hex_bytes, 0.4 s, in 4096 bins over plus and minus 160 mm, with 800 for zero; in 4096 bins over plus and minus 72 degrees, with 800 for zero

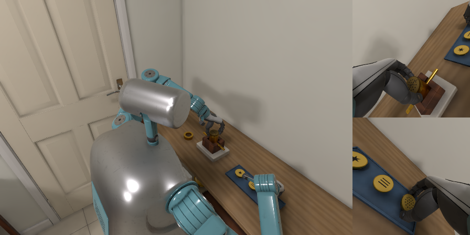R 383 826 518, 0 100 0, 86 0 50, 50, tips 15 15 125, 21 79 126, 4 80 125. L 181 721 840, 0 100 0, -96 0 -30, 49, tips 15 -15 124, 21 -79 125, 4 -80 125. Base. Camera 1676, -2 59 81, 100 3 0

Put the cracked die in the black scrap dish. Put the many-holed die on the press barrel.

800800800800800800B2B7FF8877F480079C7F48007C18008008008008008008008A98007C8802801815800800800800800800800
